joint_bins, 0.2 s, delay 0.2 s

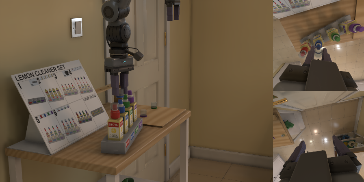R joints -38 111 22 127 -66 3 138, 348 -394 410, 0 0 -100, 0 -100 0, 94. L joints 36 93 -92 106 -35 -10 73, 202 542 193, 0 0 -100, -40 -91 0, 28. Torso joints 761. Base. Camera -477 1834 505, 42 -88 -21, -90 -43 -1

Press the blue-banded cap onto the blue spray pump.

128 128 128 128 128 128 128 255 126 124 127 123 131 128 127 50 128 128 128 128
